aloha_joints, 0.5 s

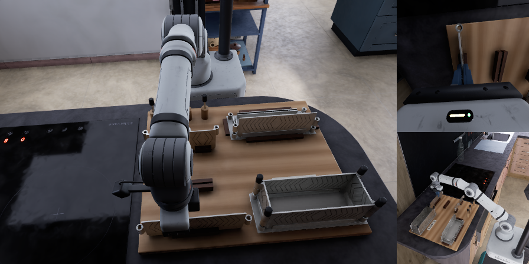R joints 6 53 42 0 86 -96, 769 -75 84, 0 0 -100, -100 0 0, 3. Torso joints 555. Base. Camera 990 -39 626, -65 3 -76, 8 100 -2
[0.106, 0.919, 0.728, 0.001, 1.495, -1.677, 0.03, 0.555, 0.000, 0.000, 0.000]

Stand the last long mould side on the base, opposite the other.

[0.105, 0.924, 0.686, 0.001, 1.530, -1.677, 0.00, 0.555, 0.000, 0.000, 0.000]
